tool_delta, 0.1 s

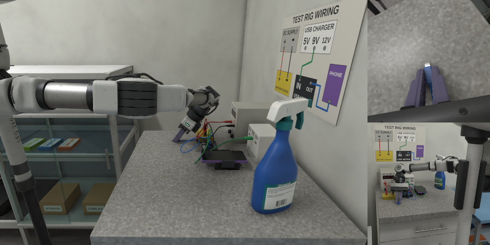R -30 358 807, -55 82 16, 28 0 96, 11. Base. Camera 373, 0 34 94, 100 0 0

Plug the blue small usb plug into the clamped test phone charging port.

R506500492500500500489
